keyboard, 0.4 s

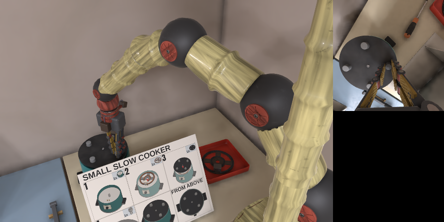R -221 811 857, 0 100 0, 91 0 -42, 20. Base. Camera 976, -2 59 80, 100 4 0

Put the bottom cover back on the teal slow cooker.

> a1 f5 x20
